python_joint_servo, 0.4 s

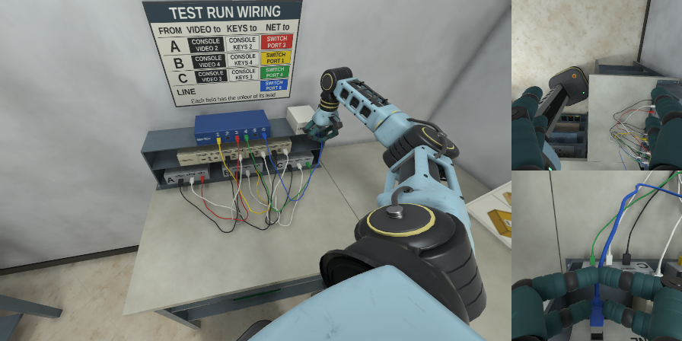R joints 47 77 -34 68 76 -100 -78, 429 -602 221, 0 0 -100, 44 90 0, 0, tips 19 -4 109, 19 7 109, -19 12 107, -19 -12 107. L joints 148 17 -146 40 -33 115 -17, 501 276 574, 0 0 -100, 91 -43 0, 112, tips 19 66 131, 19 -66 131, -19 -66 131, -19 66 131. Torso joints 764. Base. Head -38 45. Camera 118 -52 646, 56 -44 -71, -62 -79 0
right.servo_j([0.825, 1.343, -0.585, 1.194, 1.328, -1.745, -1.360])
right.gripper.move(0.000)
right.move_thumb(0.019, -0.004, 0.109)
right.move_index(0.019, 0.007, 0.109)
right.move_middle(-0.019, 0.012, 0.107)
right.move_ring(-0.019, -0.012, 0.107)
left.servo_j([2.578, 0.292, -2.544, 0.695, -0.584, 2.008, -0.300])
left.gripper.move(0.112)
left.move_thumb(0.019, 0.066, 0.131)
left.move_index(0.019, -0.066, 0.131)
left.move_middle(-0.019, -0.066, 0.131)
left.move_ring(-0.019, 0.066, 0.131)
torso.move(0.764)
base.move(0.000, 0.000, 0.000)
head.move(-0.664, 0.785)

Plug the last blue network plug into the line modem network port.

right.servo_j([0.893, 1.281, -0.594, 1.115, 1.260, -1.773, -1.398])
right.gripper.move(0.001)
right.move_thumb(0.019, 0.008, 0.098)
right.move_index(0.019, -0.011, 0.092)
right.move_middle(-0.019, -0.005, 0.094)
right.move_ring(-0.019, 0.004, 0.093)
